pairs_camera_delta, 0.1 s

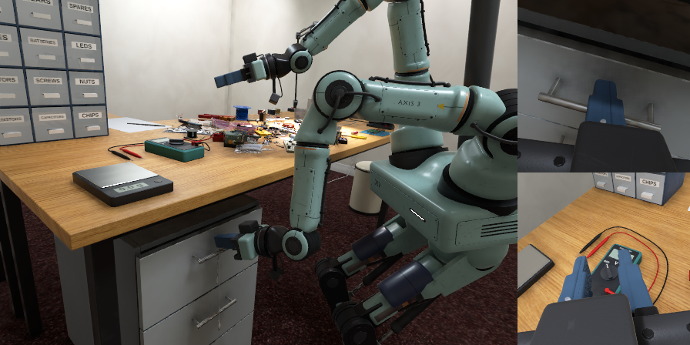R -106 -250 858, -96 28 1, -8 -31 95, 30. L -94 170 775, -82 11 57, 54 -22 81, 0. Camera 985, 7 -95 -31

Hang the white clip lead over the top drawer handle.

R: position x=+0 y=+0 z=+0 | L: grip=+26
